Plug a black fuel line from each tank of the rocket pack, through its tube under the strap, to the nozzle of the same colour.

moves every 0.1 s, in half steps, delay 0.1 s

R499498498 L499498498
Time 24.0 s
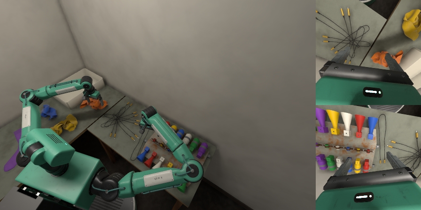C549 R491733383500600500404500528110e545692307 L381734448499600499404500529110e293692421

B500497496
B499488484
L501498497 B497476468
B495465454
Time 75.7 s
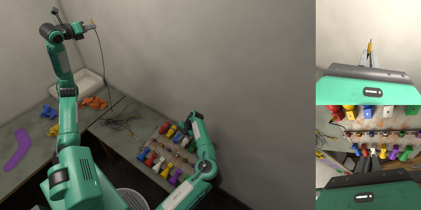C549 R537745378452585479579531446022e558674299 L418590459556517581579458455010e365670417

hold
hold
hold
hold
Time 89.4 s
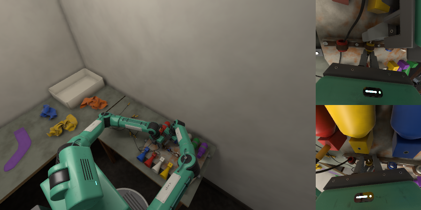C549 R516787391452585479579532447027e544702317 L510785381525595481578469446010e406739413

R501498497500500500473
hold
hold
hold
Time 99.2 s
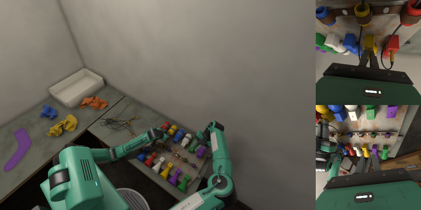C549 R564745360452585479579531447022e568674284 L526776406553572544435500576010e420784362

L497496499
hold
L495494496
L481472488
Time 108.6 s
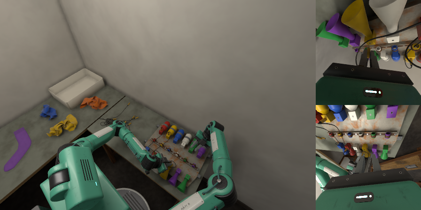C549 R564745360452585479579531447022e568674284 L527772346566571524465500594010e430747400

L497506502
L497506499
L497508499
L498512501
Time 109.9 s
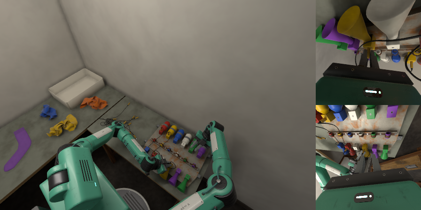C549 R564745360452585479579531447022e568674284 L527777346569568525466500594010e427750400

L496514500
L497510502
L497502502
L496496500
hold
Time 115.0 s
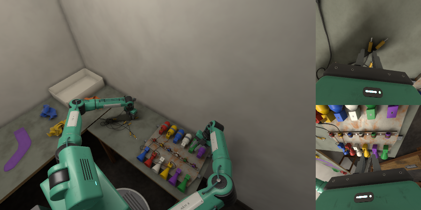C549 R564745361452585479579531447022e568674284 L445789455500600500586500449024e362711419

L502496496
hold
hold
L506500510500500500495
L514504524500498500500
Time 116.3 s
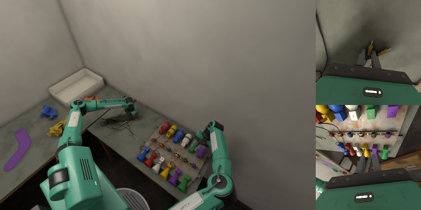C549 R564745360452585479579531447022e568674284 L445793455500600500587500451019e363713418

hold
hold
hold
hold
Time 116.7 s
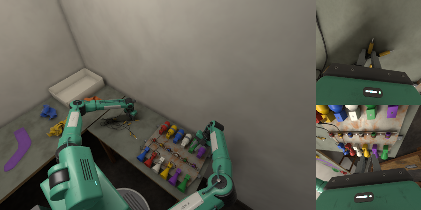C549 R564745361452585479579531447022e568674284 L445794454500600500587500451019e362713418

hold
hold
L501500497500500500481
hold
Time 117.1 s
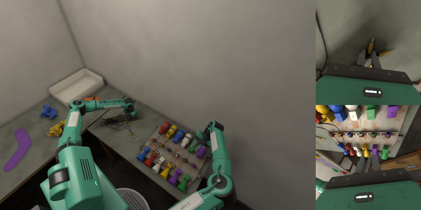C549 R564745361452585479579531447022e568674284 L445794454500600500587500451019e362713418

hold
hold
hold
hold
L499464498
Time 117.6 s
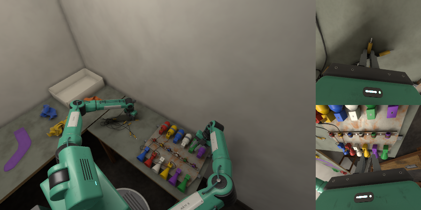C549 R564745361452585479579531447022e568674284 L445794454500600500587500451010e362714418

L497426499502498499500
L494390501511496491500
L488372500520492486500e452452490
L485360502523490484500
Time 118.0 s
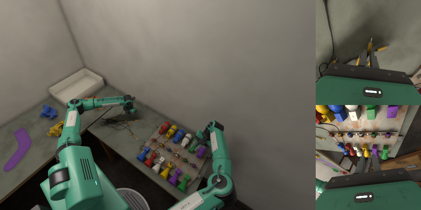C549 R564745361452585479579531447022e568674284 L444781455502600503588499452010e358709418

L485360502524490481500
L483362503524490481500
L481360504524490481500
L481362504523490479500
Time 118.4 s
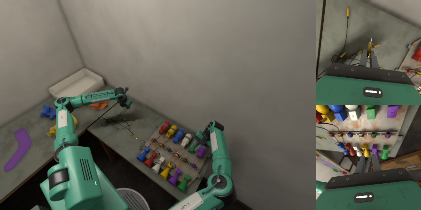C549 R564745360452585479579531447022e568674284 L441752456515597521591495458010e345700413

L481362504523490479500
L483358503524490478500
L485358502524492478500
L488358500523492477500e483478487
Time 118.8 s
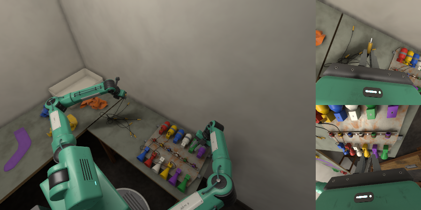C549 R564745361452585479579531447022e568674284 L437723457527588538592488463010e336696408

L490356499523492477500
L492356498523492477500
L495358499522492475500
L496358498522492475500
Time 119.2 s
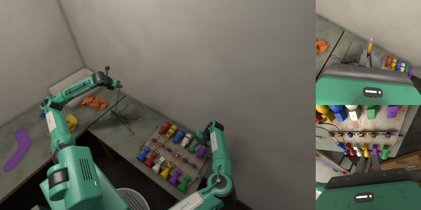C549 R564745360452585479579531447022e568674284 L435693458538575554591479466010e333692406

L498354497522492475500
L500354496522494475500e524476513
L500352496522494475500e524472513
L499354494525496476500e529468513
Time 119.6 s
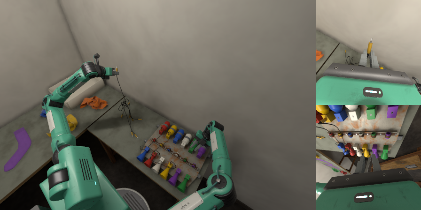C549 R564745361452585479579531447022e568674284 L434663458547558567588467466010e337688408

L497352495527498479500e533470515
L499352494528500481500e537466515
L499354494528500481500e539462514
L499352494528500481500e542456512
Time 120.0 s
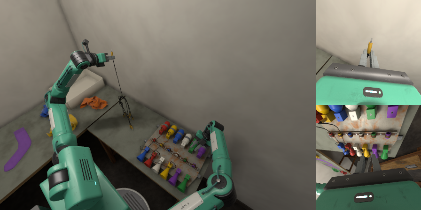C549 R564745361452585479579531447022e568674284 L434632458553537576583460461010e343681410

L499358494525500483500
L499382494515498491500
L500410493507498496500
L501450495
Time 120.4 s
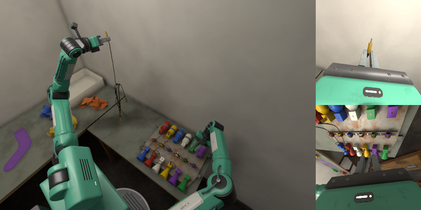C549 R564745361452585479579531447022e568674284 L433604458556518581579458455010e352671413

L500482496
hold
hold
hold
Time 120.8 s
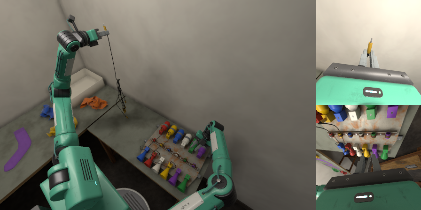C549 R564745361452585479579531447022e568674284 L433598458556517581579458455010e356667413

hold
hold
L501498495
hold
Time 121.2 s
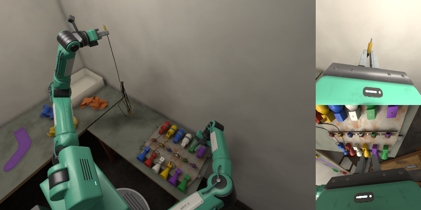C549 R564745361452585479579531447022e568674284 L434598457556517581579458455010e356667413

hold
hold
hold
hold
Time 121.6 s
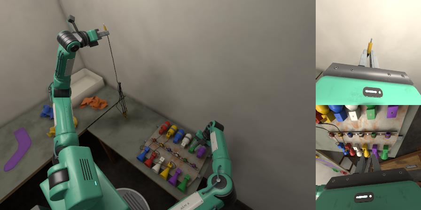C549 R564745361452585479579531447022e568674284 L434598457556517581579458455010e356667413

hold
hold
hold
hold
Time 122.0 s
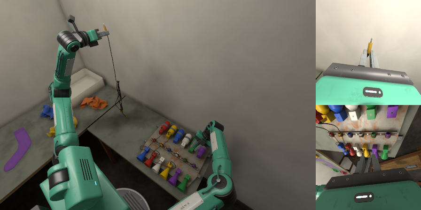C549 R564745361452585479579531447022e568674284 L434598457556517581579458455010e356667413

hold
hold
hold
hold
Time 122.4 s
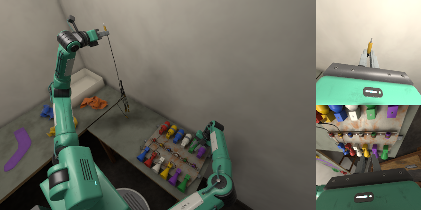C549 R564745361452585479579531447022e568674284 L434598457556517581579458455010e356667413

hold
hold
hold
hold
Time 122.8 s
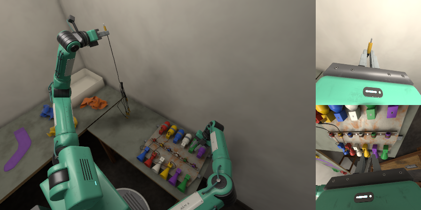C549 R564745361452585479579531447022e568674284 L434598457556517581579458455010e356667413

hold
hold
hold
hold
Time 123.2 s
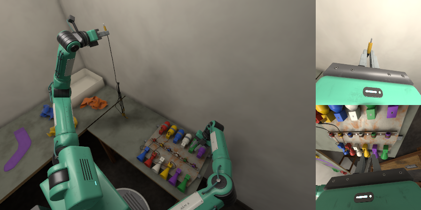C549 R564745361452585479579531447022e568674284 L434598457556517581579458455010e356667413

hold
hold
hold
hold
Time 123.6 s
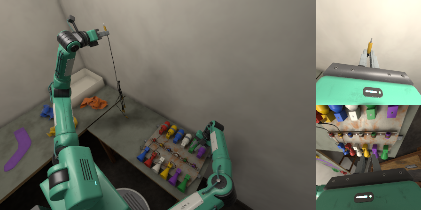C549 R564745361452585479579531447022e568674284 L434598457556517581579458455010e356667413

hold
hold
hold
hold
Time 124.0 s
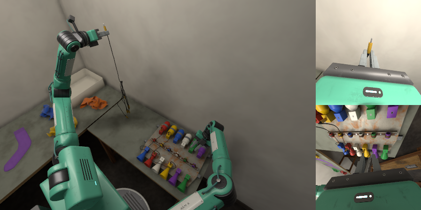C549 R564745361452585479579531447022e568674284 L434598457556517581579458455010e356667413

hold
hold
hold
hold
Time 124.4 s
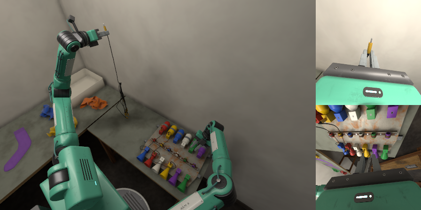C549 R564745361452585479579531447022e568674284 L434598457556517581579458455010e356667413

hold
hold
hold
hold
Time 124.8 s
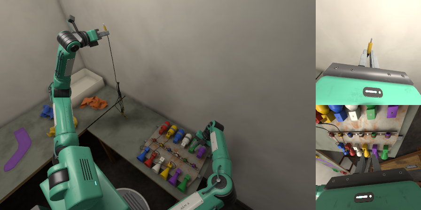C549 R564745361452585479579531447022e568674284 L434598457556517581579458455010e356667413

hold
hold
hold
hold
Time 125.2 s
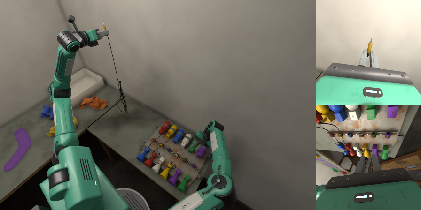C549 R564745361452585479579531447022e568674284 L434598457556517581579458455010e356667413

hold
hold
hold
hold
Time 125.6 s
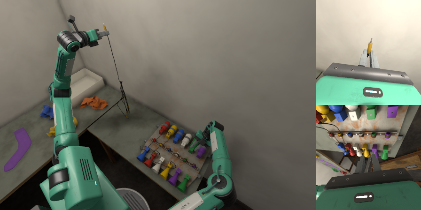C549 R564745361452585479579531447022e568674284 L434598457556517581579458455010e356667413

hold
hold
hold
hold
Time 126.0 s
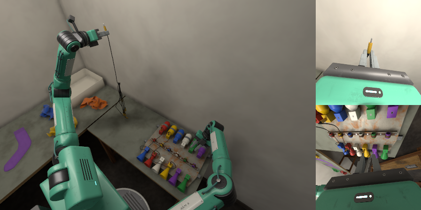C549 R564745361452585479579531447022e568674284 L434598457556517581579458455010e356667413

hold
hold
hold
hold
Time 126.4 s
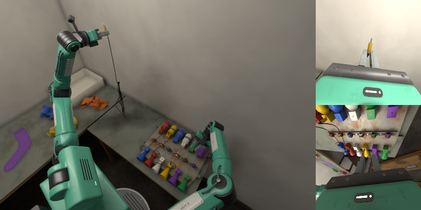C549 R564745361452585479579531447022e568674284 L434598457556517581579458455010e356667413

hold
hold
hold
hold
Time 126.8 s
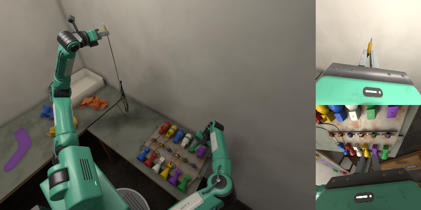C549 R564745361452585479579531447022e568674284 L434598457556517581579458455010e356667413

hold
hold
hold
hold
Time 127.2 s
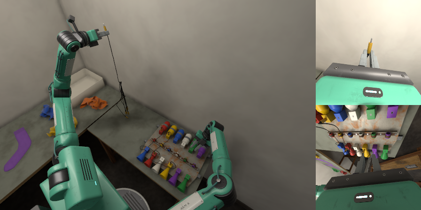C549 R564745361452585479579531447022e568674284 L434598457556517581579458455010e356667413

hold
hold
hold
hold
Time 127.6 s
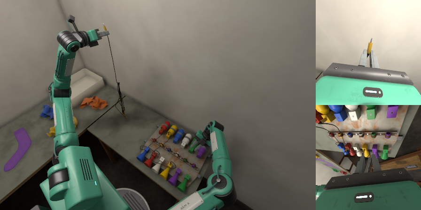C549 R564745361452585479579531447022e568674284 L434598457556517581579458455010e356667413

hold
hold
hold
hold
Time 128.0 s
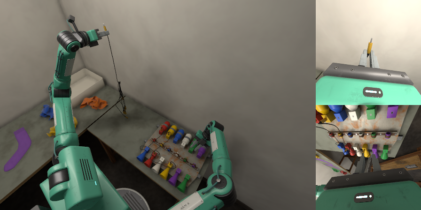C549 R564745361452585479579531447022e568674284 L434598457556517581579458455010e356667413

hold
hold
hold
hold
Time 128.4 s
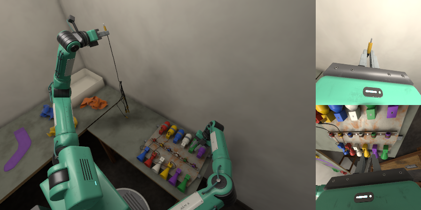C549 R564745361452585479579531447022e568674284 L434598457556517581579458455010e356667413

hold
hold
hold
hold
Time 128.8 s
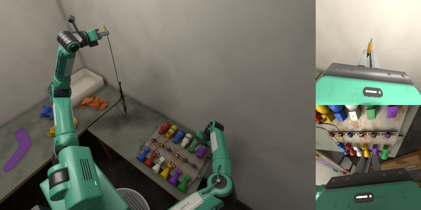C549 R564745361452585479579531447022e568674284 L434598457556517581579458455010e356667413

hold
hold
hold
hold
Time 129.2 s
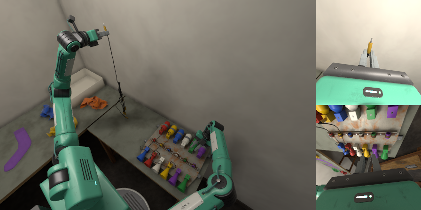C549 R564745361452585479579531447022e568674284 L434598457556517581579458455010e356667413

hold
hold
hold
hold
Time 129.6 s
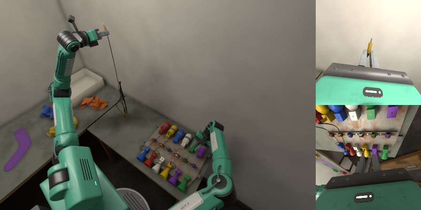C549 R564745361452585479579531447022e568674284 L434598457556517581579458455010e356667413

hold
hold
hold
hold
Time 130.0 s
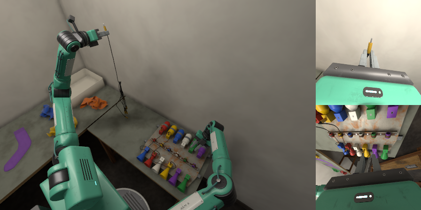C549 R564745361452585479579531447022e568674284 L434598457556517581579458455010e356667413

hold
L499448494
L499420494
L504502491
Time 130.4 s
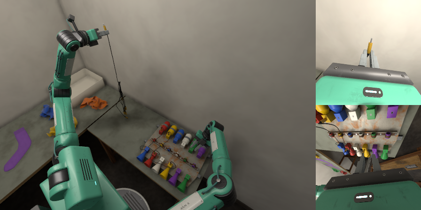C549 R564745361452585479579531447022e568674284 L433595458556517581579458455010e358665413

L503592493502500499500
L495522503e484518500
L493414500
L503470489
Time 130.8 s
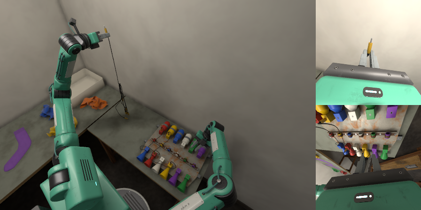C549 R564745361452585479579531447022e568674284 L433598458556517581579458455010e356668413

L509578488
L498526501
L492418502
L501472490e513480499
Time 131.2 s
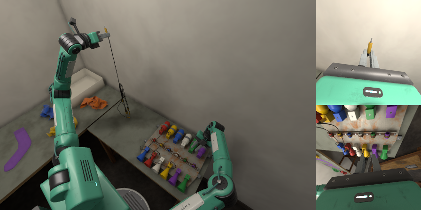C549 R564745360452585479579531447022e568674284 L434598458556517581579458454010e356668413

L506588487e443560499
L497578499e454556502
L492500502
L501468495
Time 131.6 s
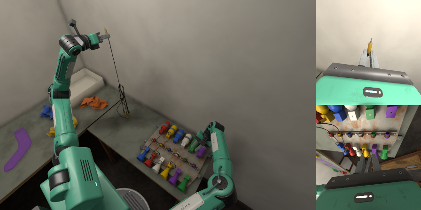C549 R564745360452585479579531447022e568674284 L434602457556516581579458454010e353670413

hold
L503496493
hold
hold
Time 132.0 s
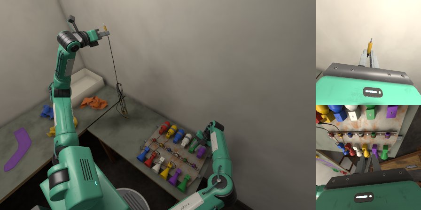C549 R564745360452585479579531447022e568674284 L434598457556517581579458454010e356668413

hold
L500496496
L498496497
hold
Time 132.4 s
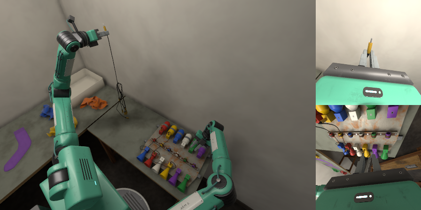C549 R564745361452585479579531447022e568674284 L433598457556517581579458454010e355668413

L498498497
hold
hold
hold
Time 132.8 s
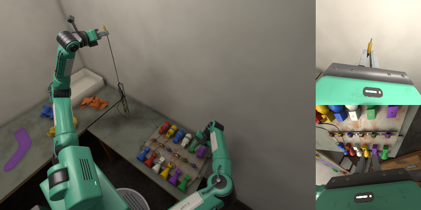C549 R564745361452585479579531447022e568674284 L433598458556517581579458454010e355668413

hold
hold
hold
hold
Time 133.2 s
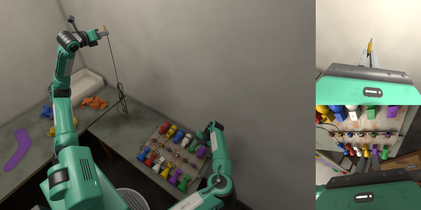C549 R564745361452585479579531447022e568674284 L433598458556517581579458454010e355668413

hold
hold
hold
hold
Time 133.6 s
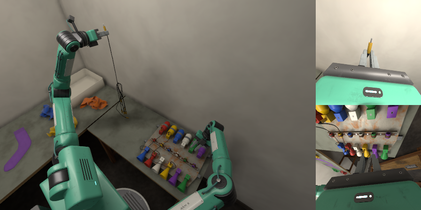C549 R564745361452585479579531447022e568674284 L433598458556517581579458454010e355668413

hold
hold
hold
hold
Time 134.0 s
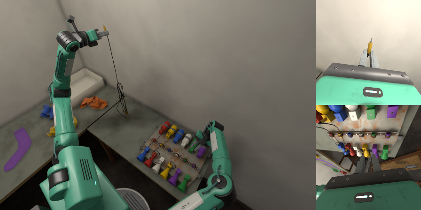C549 R564745361452585479579531447022e568674284 L433598458556517581579458454010e355668413

hold
hold
hold
hold
